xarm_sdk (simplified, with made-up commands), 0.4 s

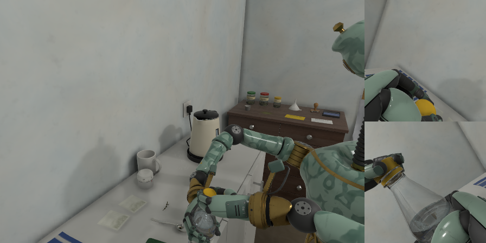R 473 15 134, -32 94 -13, 94 33 4, 21, tips 7 22 100, 14 58 103, 3 53 103. L 479 -18 225, 14 -94 -31, -99 -15 0, 9, tips 14 -22 103, 15 -47 103, 5 -41 54. Camera 634 384 552, -23 -91 -34, -97 25 -1
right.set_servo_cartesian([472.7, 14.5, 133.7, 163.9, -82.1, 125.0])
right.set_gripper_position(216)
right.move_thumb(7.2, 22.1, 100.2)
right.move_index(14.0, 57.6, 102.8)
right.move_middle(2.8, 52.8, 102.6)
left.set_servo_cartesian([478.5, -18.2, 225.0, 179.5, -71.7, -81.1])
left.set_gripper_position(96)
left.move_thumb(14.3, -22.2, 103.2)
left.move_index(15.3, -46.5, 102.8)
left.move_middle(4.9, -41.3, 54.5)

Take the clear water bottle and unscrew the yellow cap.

right.set_servo_cartesian([473.1, 12.7, 135.3, 162.4, -82.0, 125.5])
right.set_gripper_position(58)
right.move_thumb(16.5, 58.1, 82.2)
right.move_index(17.0, 32.6, 94.4)
right.move_middle(3.8, 46.8, 98.6)
left.set_servo_cartesian([481.4, -16.9, 227.8, 179.6, -71.9, -64.9])
left.set_gripper_position(0)
left.move_thumb(20.5, -68.9, 71.5)
left.move_index(21.6, -13.2, 75.2)
left.move_middle(4.9, -39.5, 54.8)
